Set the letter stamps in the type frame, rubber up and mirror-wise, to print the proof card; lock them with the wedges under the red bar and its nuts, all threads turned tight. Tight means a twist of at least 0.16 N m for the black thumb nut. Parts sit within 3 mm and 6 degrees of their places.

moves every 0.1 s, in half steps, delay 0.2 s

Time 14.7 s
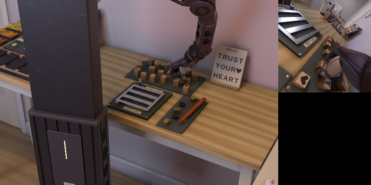C532 R541750672500600500413500550012t513522604i512557605m506536562r492534556l482533550e555648634

Rt501510497i502490497m500500498r500500497l500500498
Rt501514496i502486496m500500497
R498498500l501500498
Rt501514496i502486496m500500497r500500498l501501498
Rm500500497r500500498
R498496500r500500498l500500498
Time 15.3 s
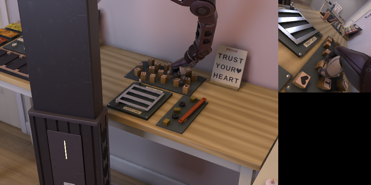C532 R541750672500600500413500550009t513524604i513555605m506536559r492534553l482533548e555647634

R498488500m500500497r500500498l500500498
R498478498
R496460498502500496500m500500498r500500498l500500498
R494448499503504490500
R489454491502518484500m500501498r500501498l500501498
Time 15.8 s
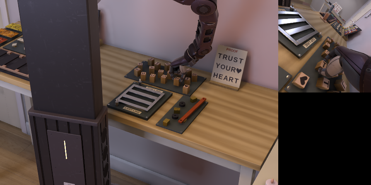C532 R541748672500600500413500550009t513524604i513555605m506537555r492534550l482533545e556645633

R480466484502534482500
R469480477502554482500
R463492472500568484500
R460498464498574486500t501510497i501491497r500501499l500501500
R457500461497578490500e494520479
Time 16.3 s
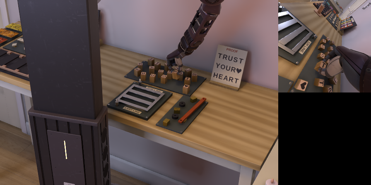C532 R537738669514599500429510569002t513529603i514549604m506537553r492535548l482534543e561633626

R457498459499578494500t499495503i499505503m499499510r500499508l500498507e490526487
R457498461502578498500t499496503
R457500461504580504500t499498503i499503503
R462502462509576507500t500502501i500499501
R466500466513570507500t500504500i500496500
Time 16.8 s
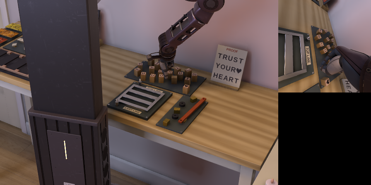C532 R526737658516598487492514599000t513532603i514548604m505536560r492534553l482533548e559639621

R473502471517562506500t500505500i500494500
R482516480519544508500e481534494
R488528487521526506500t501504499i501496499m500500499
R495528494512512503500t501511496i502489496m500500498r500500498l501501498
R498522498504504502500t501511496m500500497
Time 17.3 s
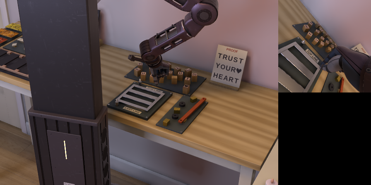C532 R518739650502600494548504588000t512535605i514545606m505536563r492534556l482533550e554649618

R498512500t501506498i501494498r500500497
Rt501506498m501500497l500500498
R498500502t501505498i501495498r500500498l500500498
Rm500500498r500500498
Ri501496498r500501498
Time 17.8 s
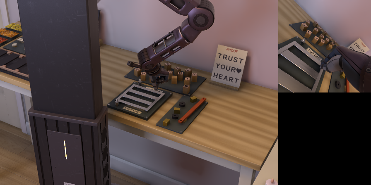C532 R517744649500600500552500585000t512536605i514544606m505537559r492534553l482533547e552653618

hold
R500496502t500502499i500498499
R500488502t500493500i499506501m500500502r500500502l500500501
R498482500t500483500i499515501m500500504l500499502
R498480500t500480500i499518500m500500502l500499503
R498484500t500485500i499514500m500500502r500500502
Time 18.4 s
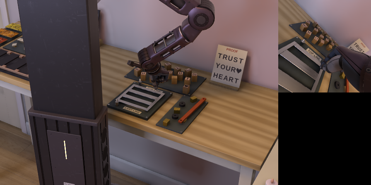C532 R518743649500600500552500585000t512535604i514546605m505536558r492535551l482533546e552652617

R498492502m500500502
Rt500498500i499502500r500500502l500500501
hold
hold
R507500505500498500500r500499501
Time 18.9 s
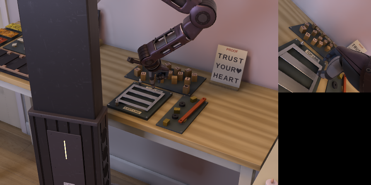C532 R517740649500600500552500585022t512516604i513563606m505536562r492535554l482532549e553650617

R517500512
R533498526500494500500
R547498539500492500500
R566500551500490500500
R579500559500488500500
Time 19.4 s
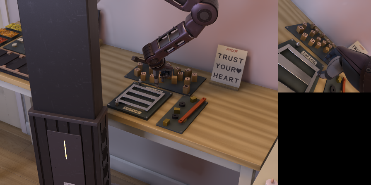C532 R523740653500600500550500587022t512516604i512563606m505536562r492534556l482532550e555648617

R586500565500488500500
R584502563500488500500e512476519
R571512556500490500500
R557520544500492498500
R538520530500494498500
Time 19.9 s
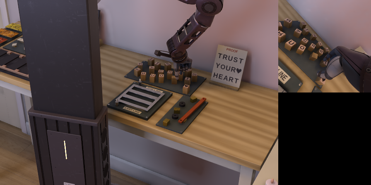C532 R544740669500600500540500592022t512516604i512563606m505536562r492534556l482532550e559640620

R522516518500496500500
R509508509
hold
R498500500
hold
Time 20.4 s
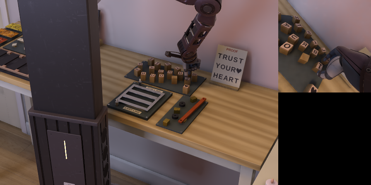C532 R552745674500600500536500593022t512516604i512563606m505536562r492534556l482532550e558642624

R498502500
R496512500
R496522500t500505500i500493499
R498524500
R498520500i500494500
R498512500t500504500i500496500
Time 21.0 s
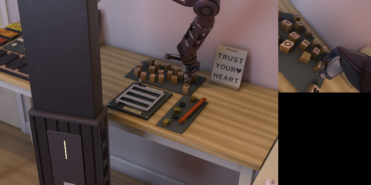C532 R552748674500600500536500593018t512518604i512560605m505536562r492534556l482532550e557644624

Rt500503500i500496500
Rt500504500i500495500
Rt500501500i500498500
Rt500506499i501493498m500500499r500500499
Rt501512497i502488496m500500497r500500497l501501498
R498496500t501515496i502485495
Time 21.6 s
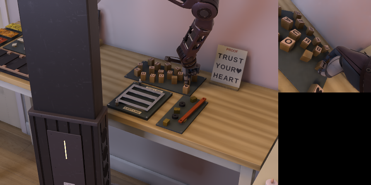C532 R552750674500600500536500593012t513522605i512555606m505536562r492534556l482532550e556647625

R498488500i502487496m500500497
R498476500t501516495i502486495m500500497r500500498l500500498
R496458498t502516495r500500498
R491446495m500500497r500500498l500500498
R476454485500504500500r500500498l500500498
